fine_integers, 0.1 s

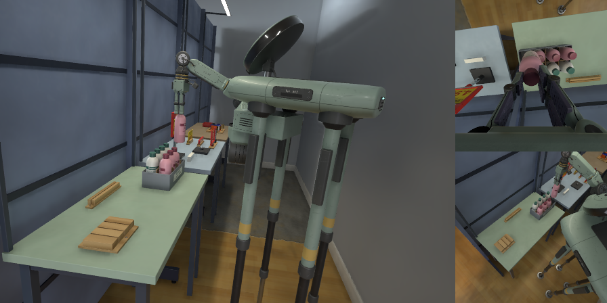R 641 -72 355, -1 0 -100, -35 94 1, 28. Base. Camera -289 957 517, 51 -83 -25, -84 -54 9
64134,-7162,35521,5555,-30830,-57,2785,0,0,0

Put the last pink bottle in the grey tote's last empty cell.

66240,-8786,32013,5362,-30938,53,2216,-8,-5,1
